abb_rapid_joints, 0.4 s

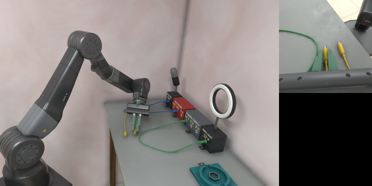R joints 7 47 77 -22 93 152, 483 -195 848, -60 -31 -74, -46 89 0, 10. Torso joints 325. Base. Camera -183 -654 1373, 77 52 -39, 58 -81 6
MoveAbsJ [6.7,46.8,76.8,-22.0,92.9,152.1], vmax, fine, tool0;
g_MoveTo 10.3;
Set_torso [325.0];
Set_base [0.0,0.0,0.0];

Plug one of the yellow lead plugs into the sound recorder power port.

MoveAbsJ [3.7,42.6,78.3,-32.1,88.2,136.8], vmax, fine, tool0;
g_MoveTo 0.0;
Set_base [0.1,-0.1,0.0];
